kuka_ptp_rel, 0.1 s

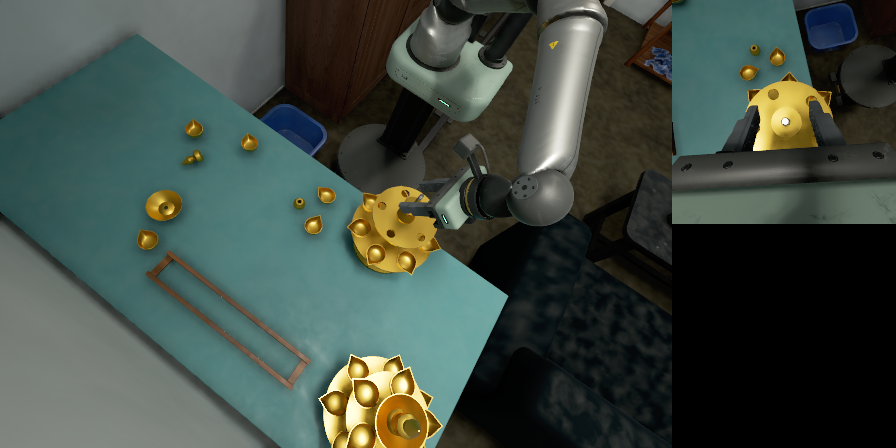R joints -40 47 -19 61 -15 92 -57, 589 202 255, -8 -56 -82, -99 13 0, 54. Torso joints 481. Camera 968 187 808, -39 -12 -91, -58 80 15

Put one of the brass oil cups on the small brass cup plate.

PTP_REL {A1 1.87, A2 0.39, A3 -2.78, A4 -0.58, A5 4.53, A6 1.64, A7 2.95}
